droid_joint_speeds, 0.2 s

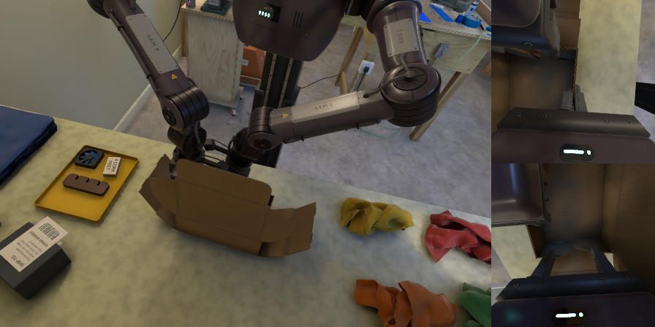R joints 87 19 -118 86 -60 -1 62, 475 -86 83, 0 0 -100, 100 9 0, 70. L joints 78 19 -117 95 -42 -9 75, 396 -26 53, 1 -31 -95, -100 -7 1, 3. Torso joints 853. Base. Camera 897 148 741, -66 -15 -74, -34 93 12

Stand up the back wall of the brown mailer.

[0.00, 0.00, 0.00, 0.00, 0.00, 0.00, 0.00, 0.36, 0.17, 0.22, 0.11, 0.36, -0.18, -0.07, 0.19, 0.61, 0.000, 0.000, 0.000, 0.00]
